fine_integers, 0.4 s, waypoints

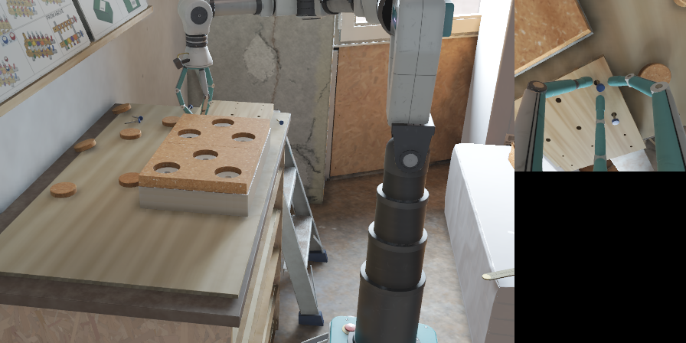R 564 -307 58, -1 0 -100, 55 -83 -1, 28, tips 0 -20 200, 18 10 199, -18 10 199. Base. Camera 169 1370 690, 12 -90 -43, -99 -14 1
56407,-30721,5782,-30023,-9081,67,2797,0,-2023,19968,1768,1013,19934,-1781,1025,19942,0,0,0

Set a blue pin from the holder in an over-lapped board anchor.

56368,-30707,5219,-30030,-9176,53,2513,0,-1723,19968,1568,913,19934,-1581,925,19942,-1,-36,-1
